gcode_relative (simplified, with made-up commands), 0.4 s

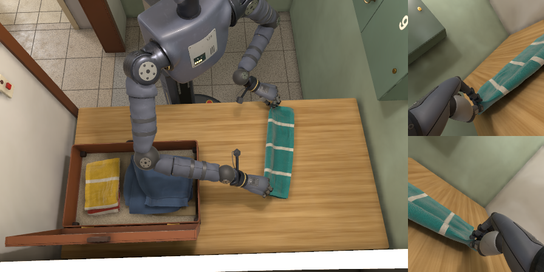R 604 -76 59, 32 24 -92, 72 56 40, 0, tips 14 39 125, 22 52 126, 1 53 126, -13 47 122, -28 49 109. L 350 218 58, 34 20 -92, -79 -47 -39, 1, tips 17 -38 124, 22 -54 127, 9 -53 126, -12 -47 121, -28 -49 110. Base. Camera 662 -431 1402, -28 21 -94, 65 76 -2

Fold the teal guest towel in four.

T1 G91 G1 X-13.7 Y-12.1 Z-22.4 A-1.4 B2.1 C-0.1 S0.0
T2 G91 G1 X-13.5 Y-12.4 Z-22.2 A-1.2 B2.0 C0.0 S0.0
